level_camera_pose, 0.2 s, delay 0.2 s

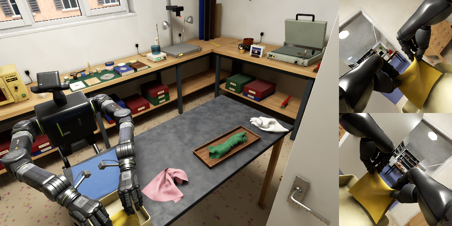R -265 676 368, 47 81 -34, 74 -58 -34, 0, tips 15 40 125, 22 54 127, 6 54 127, -12 47 122, -27 49 109. L -194 675 420, 18 81 -55, -10 57 81, 0, tips 16 -36 125, 22 -51 126, 6 -51 127, -13 -47 122, -27 -49 110. Base. Camera 823, -4 54 84, 100 8 0
R434669342547581466574442466000t500500500i500500500m500500500r500500500l500500500 L451669355518581445490557581000t500500500i500500500m500500500r500500500l500500500 B500500500

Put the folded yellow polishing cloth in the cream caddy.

R431675346549579464573440468000t505539480i497475488m499487493r500501500 L449675359520579442492560579000t503462480i497522489m499513493r500499500l500499500
